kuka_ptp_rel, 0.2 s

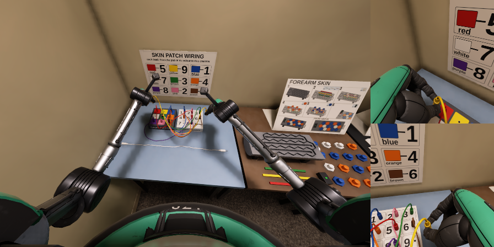R joints 23 27 -35 109 1 -73 87, 541 -113 172, 33 38 -86, 81 -59 5, 0, tips 14 36 125, 16 58 126, 7 45 66, -10 42 58, -21 41 53. L joints 28 13 -21 88 -11 -68 83, 635 186 172, 45 -29 -84, -63 -78 -7, 0, tips 13 -36 125, 16 -58 126, 6 -45 65, -10 -42 58, -21 -41 53. Torso joints 365. Base. Head 0 49. Camera 89 0 619, 64 0 -77, 0 -100 0

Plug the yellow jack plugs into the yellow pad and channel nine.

R: PTP_REL {A1 -2.40, A2 -2.52, A3 0.60, A4 -5.26, A5 -2.77, A6 9.46, A7 5.55}
R: GRIP(0.0)
R: SET_thumb({thumb_x 0.2, thumb_y 2.2, thumb_z -1.1})
R: SET_index({index_x 0.9, index_y -3.0, index_z -1.6})
R: SET_middle({middle_x 0.0, middle_y 0.0, middle_z -1.1})
R: SET_little({little_x -0.4, little_y 1.0, little_z -1.1})
L: PTP_REL {A1 4.13, A2 0.16, A3 -6.32, A4 -8.64, A5 0.21, A6 5.68, A7 13.23}
L: SET_index({index_x -0.3, index_y 0.9, index_z -0.1})
